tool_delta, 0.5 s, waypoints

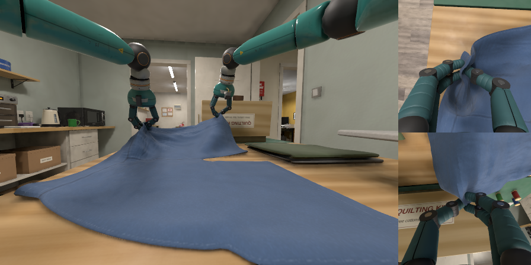R 92 -50 637, -13 84 53, -99 -7 -13, 0, tips 0 -6 142, 12 7 144, -12 6 144. L -207 9 510, -12 87 48, 99 6 13, 0, tips 0 6 142, 12 -8 144, -12 -9 145. Base. Camera 109, 0 6 100, 100 0 0

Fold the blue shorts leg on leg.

R514507420503491499500t500521488i500483492m500486493 L489497453498513499500t500480488i500517492m500518491 B500500500
